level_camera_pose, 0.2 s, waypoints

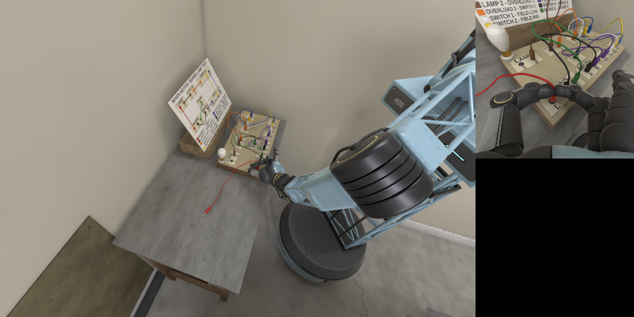R 150 843 631, -38 47 80, 89 -6 45, 0, tips 0 -13 157, 30 110 168, 0 8 159, -30 109 169. Base. Camera 1732, 5 79 61, 100 -6 0
R537711408462547580589494545000t500500500i500500500m500500500r500500500 B500500500

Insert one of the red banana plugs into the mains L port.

R537713408462548580589494545000t500511494i500492505m500483489r500493504
